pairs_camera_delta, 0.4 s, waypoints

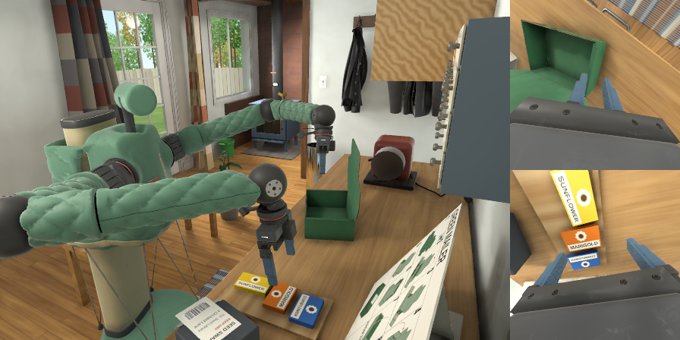R 64 224 796, 18 94 30, 42 -35 84, 110. L 252 3 1254, -4 100 -8, 17 9 98, 28. Base. Camera 570, -4 -94 -34

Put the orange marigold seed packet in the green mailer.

R: position x=-14 y=+13 z=-19 rotation rx=+0.0 ry=+2.2 rz=+0.8 | L: position x=+0 y=+0 z=+0 | base forward=+0 left=+0 turn_left=+0.0
